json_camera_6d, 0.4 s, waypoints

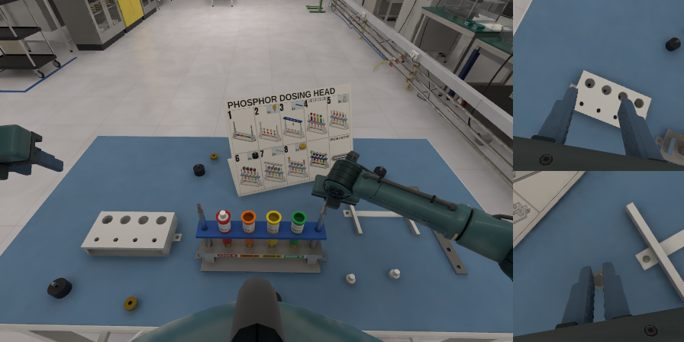R 214 78 699, 15 31 94, 95 23 -23, 11. L -399 -8 445, -8 26 96, 99 -12 11, 45. Base. Head 0 45. Camera 611, 0 -71 -70
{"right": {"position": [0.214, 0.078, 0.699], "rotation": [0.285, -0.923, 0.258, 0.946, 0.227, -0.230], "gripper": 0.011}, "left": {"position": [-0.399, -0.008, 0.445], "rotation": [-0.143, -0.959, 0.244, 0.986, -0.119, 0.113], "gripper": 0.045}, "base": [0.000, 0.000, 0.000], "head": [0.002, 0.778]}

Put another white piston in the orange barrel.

{"right": {"position": [0.119, 0.049, 0.583], "rotation": [0.070, -0.885, 0.460, 0.997, 0.045, -0.066], "gripper": 0.000}, "left": {"position": [-0.399, -0.008, 0.445], "rotation": [-0.143, -0.959, 0.244, 0.986, -0.119, 0.113], "gripper": 0.045}, "base": [0.000, 0.000, 0.000], "head": [0.002, 0.778]}
